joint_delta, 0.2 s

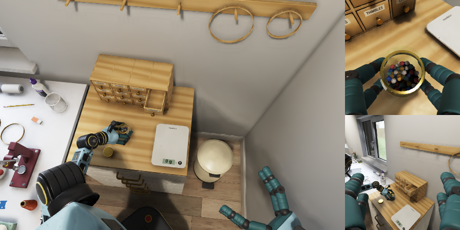R joints 38 31 -7 117 114 -75 57, 411 -66 575, -1 100 -7, 100 1 4, 112, tips 19 -66 131, 19 66 131, -19 66 131, -19 -66 131. L joints -32 -4 45 110 -125 50 -143, 314 463 65, 72 7 -69, 10 -99 1, 44, tips 19 30 130, 19 -30 131, -19 -34 131, -19 33 131. Torso joints 833. Camera 233 -17 1136, 27 34 -90, 78 -62 0

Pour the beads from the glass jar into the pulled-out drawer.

R499500500500500500499500 L505493518594468604636486t500485497i500525493m500525494r500475494
